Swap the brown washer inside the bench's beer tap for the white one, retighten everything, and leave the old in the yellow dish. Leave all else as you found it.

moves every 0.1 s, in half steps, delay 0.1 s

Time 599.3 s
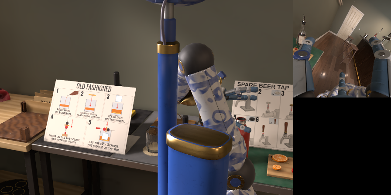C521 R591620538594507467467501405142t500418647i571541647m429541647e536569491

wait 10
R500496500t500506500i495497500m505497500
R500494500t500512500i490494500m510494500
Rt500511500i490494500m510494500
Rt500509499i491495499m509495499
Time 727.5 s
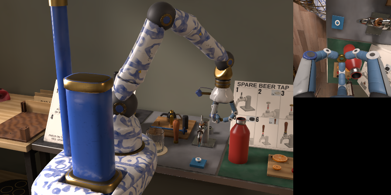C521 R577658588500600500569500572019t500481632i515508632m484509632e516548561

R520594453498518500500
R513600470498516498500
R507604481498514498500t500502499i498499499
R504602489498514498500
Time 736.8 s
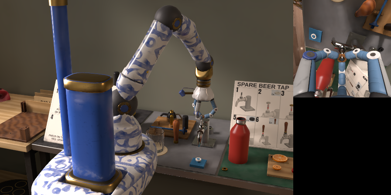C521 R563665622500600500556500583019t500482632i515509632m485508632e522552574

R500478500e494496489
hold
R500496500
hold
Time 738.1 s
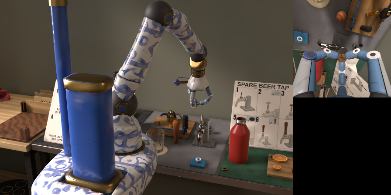C521 R558654636505597523556478580019t500481632i515508632m485508632e514548570

R461494599542514513500
R457498598537520521500
R452502599532522526500
R448506599527522533500
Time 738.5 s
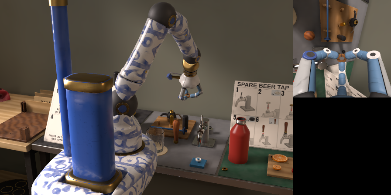C521 R548652660499587550570465562019t500481632i515508632m485508632e519550571

R445512594520524540500
R440516589509524544500
R434522588500524549500
R431526581490522549500
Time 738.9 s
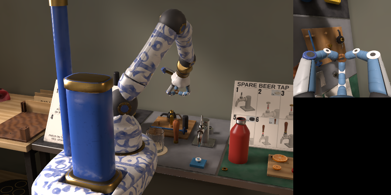C521 R536655680483580557587485546019t500481632i515508632m485508632e528558581

R426530577484520548500
R423532570476518545500
R421536568472518542500
R420540563470516535500e487548587
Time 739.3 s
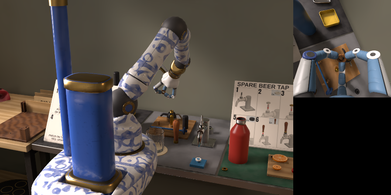C521 R521661693466580550592518534019t500481632i515508632m485508632e529564594

R417542559469516527500e477550585
R415542556470512519500e463548583
R414544554473510514500
R414546550477506506500
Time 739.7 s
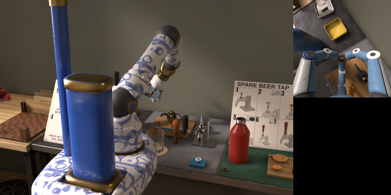C521 R501671707454582534589543517019t500481632i515508632m485508632e521577617

R419546545480502499500
R428540538487500496500
R442534531490500496500
R453530524493498495500
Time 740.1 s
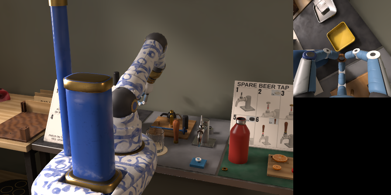C521 R486680715455586524589544511019t500481632i515508632m485508632e510586629

R458526519495498493500
R469520515497500495500
R482512509
R493506505500500498500
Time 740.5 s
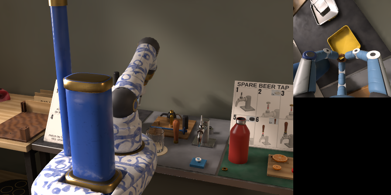C521 R480685718457588521590541510019t500481632i515508632m485508632e504591634

R496502501500500498500
R498500502
R500500500
hold
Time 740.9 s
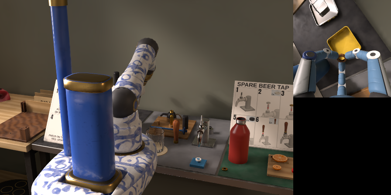C521 R479685719458588521591541510019t500481632i515508632m485508632e503591634

hold
R493508505
R484518509500500498500
R477520514501500496500t500502500i496498498m503497498
R475516516501500496500
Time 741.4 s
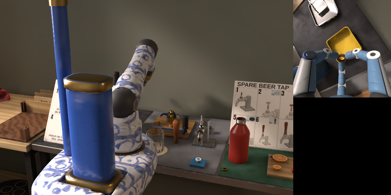C521 R477688720459589521591540510019t500481632i515508632m485508632e501594636

R475516516499502496500
R473516518499502496500
R473518518501500494500
R477520514
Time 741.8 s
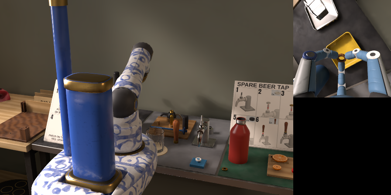C521 R472691723461590521592538509019t500481633i515508632m485507632e497597638

R485526507500500498500
R493530505
R498532502
R500526500
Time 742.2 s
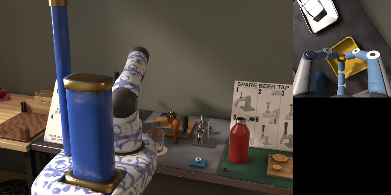C521 R469696725463591521593536510019t500481633i515508632m485507632e494602640

R500516498
hold
hold
Rt500503497i497498498m503499498
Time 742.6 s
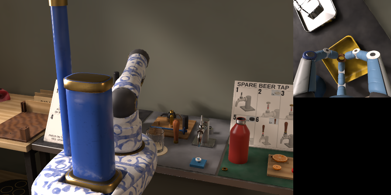C521 R469700725463590521593536510019t500481633i515508632m485507632e494604641

Rt500502498i498499499m503499499
Rt500501500i499500500m501500500
Rt500499501i501500500m499500500
Rt500498501i501500500
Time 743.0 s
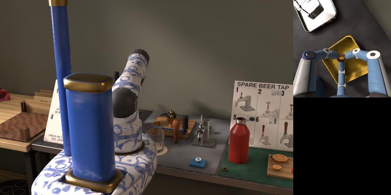C521 R469700725463590521593536510019t500481632i515508632m485507632e494604641

Rt500498500i502501500m498501500
Rt500497500i502501500m498501500
Rt500497500i502502500m497501500
Rt500498500i502502500m497502500
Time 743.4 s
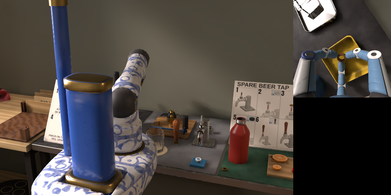C521 R469700725463590521593536510025t500478633i517509632m483508632e494604641

Rt500500499m498502500
Rm499502500
R502496500
R507486497
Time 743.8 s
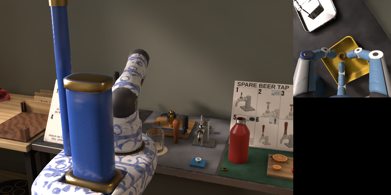C521 R469700725463591521593536510028t500477633i519510632m481510632e494604641

R511472494t500498500i503502500m498502500
R522456488502500500500t500496500i504503500m497503500
R536444480502500502500
R554434469505500505500t500498500
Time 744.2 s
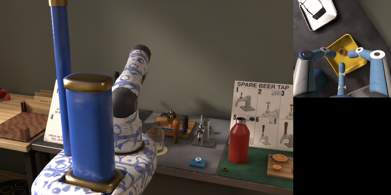C521 R473691723463590522593536510035t500474632i522513632m478513632e497596638

R567430463507502505500
R577430456511502508500
R579436453513502508500
R582440449513504506500
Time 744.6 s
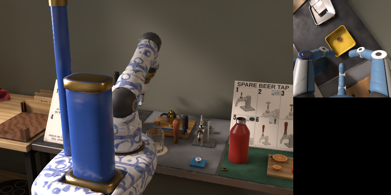C521 R488677714459586530591539512037t500473632i523513632m477513632e510581626

R582442445514506502500e562444423
R581444443516506499500e553444418
R580446439515508496500e539444417
R576450434514510490500
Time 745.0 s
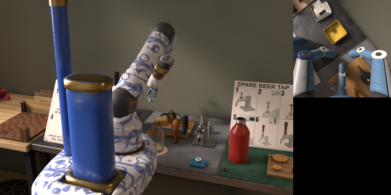C521 R505665702462582542592537511037t500473632i523513632m477513632e520569609

R575456430515510486500
R574460425513512482500
R572462421510512477500
R565464418508512475500
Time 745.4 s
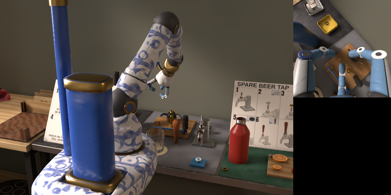C521 R521656687477582553597524506037t500473632i523513632m477513632e520557591

R561468415506514475500
R560472411504514474500
R554474408502512474500
R549476403498512475500
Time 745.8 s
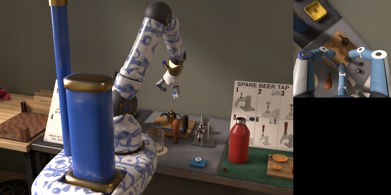C521 R534650668498582558600505497037t500473632i523513632m477513632e511547575

R544478400494512479500
R538482399489512482500
R534486396484512485500
R529488393480510488500
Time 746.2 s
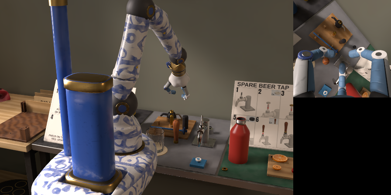C521 R542647649513584553599492490037t500473632i523513632m477513632e498542568

R525490391477508492500
R523496392474508496500
R521502392472508497500
R521508392469508501500
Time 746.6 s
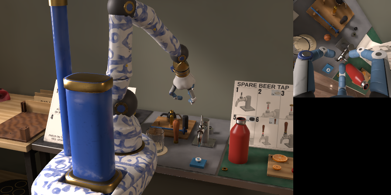C521 R548646623521591536598483485037t500473632i523513632m477513632e480540565

R521516392467506504500
R524530397468506511500
R526544405469504515500
R528564420472504520500
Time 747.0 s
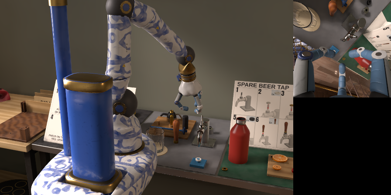C521 R552651604517597517598486485037t500473632i523513632m477513632e482540565

R526582433476504520500e626518475
R520596453483502517500
R513600472487500514500
R506592487490500508500
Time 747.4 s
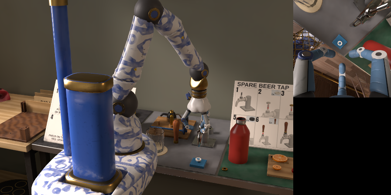C521 R556668591504600504599497485037t500473632i523513632m477513632e505543561

R505578495
R502564498498500502500
R500556498
R502540500
